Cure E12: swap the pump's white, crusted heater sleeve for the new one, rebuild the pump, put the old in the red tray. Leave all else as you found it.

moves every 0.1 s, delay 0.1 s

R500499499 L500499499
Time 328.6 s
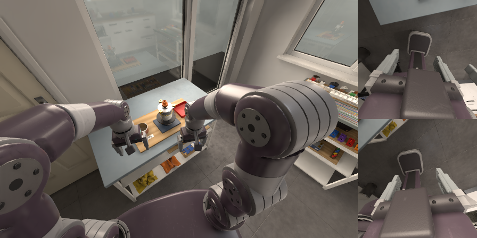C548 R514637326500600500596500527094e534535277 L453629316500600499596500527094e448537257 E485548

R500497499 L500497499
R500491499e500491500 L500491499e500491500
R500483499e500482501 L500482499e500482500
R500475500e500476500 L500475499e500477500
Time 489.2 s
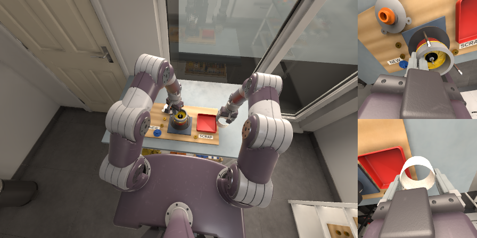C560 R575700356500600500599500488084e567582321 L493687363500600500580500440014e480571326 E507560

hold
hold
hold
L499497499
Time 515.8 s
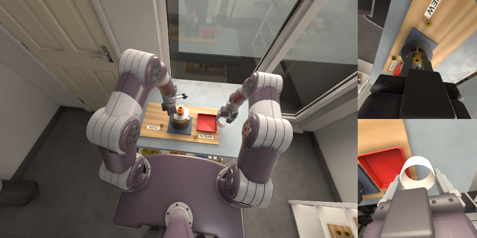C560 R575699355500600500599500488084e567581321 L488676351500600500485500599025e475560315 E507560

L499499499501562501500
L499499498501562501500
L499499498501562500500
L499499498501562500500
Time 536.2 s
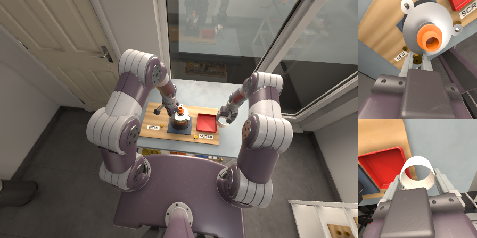C560 R575699355500600500599500488084e567581321 L488677351501600500545499411025e475560315 E507560

L498499499501560501500
L498499499501560501500
L498499499501561501500
L498499499501561501500
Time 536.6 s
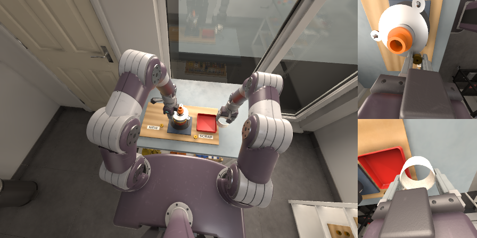C560 R575699355500600500599500488084e567581321 L488677351501600499461499408025e475561316 E507560

L498499499501561500500
L499499499501561500500
L499499499501558500500
L499499499501537500500
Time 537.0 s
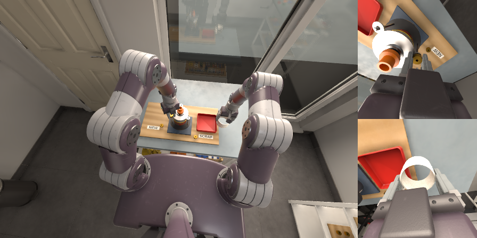C560 R575699355500600500599500488084e567581321 L488677351500600499405500470025e475561316 E507560

L499499499501515500500
hold
hold
L499499499500500500510
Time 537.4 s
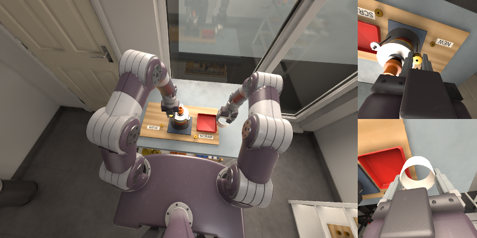C560 R575699355500600500599500488084e567581321 L488677351500600499400500503025e475561316 E507560

L499499499500500500509
hold
hold
L499497499
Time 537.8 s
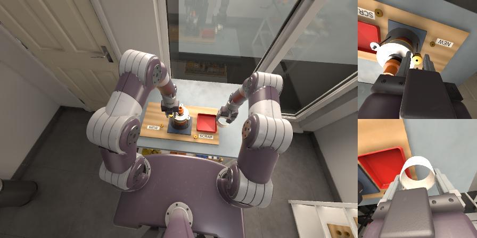C560 R575699356500600500599500488084e567581321 L488677351500600499400500503034e475561316 E507560

L499485499
L500471498500497500500
L503461494500485500500
L506461488500471500500
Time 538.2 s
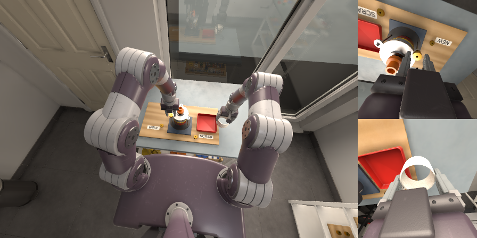C560 R575699355500600500599500488084e567581321 L488672350500600499400500502034e474557313 E507560

L510471484500458499500
L513485481500449499500
L514495481499444499500
L514500482499443500500
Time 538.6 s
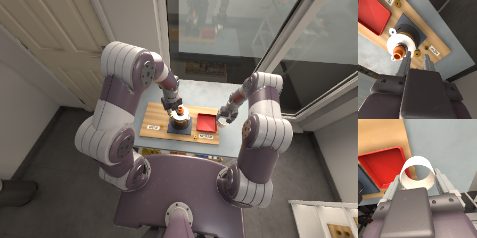C560 R576699356500600500599500488084e567581321 L492660345500600501414501450034e474549304 E507560

L515504484499443499500
L515507485499443499500
L516509486499442499500
L516511487499442499500
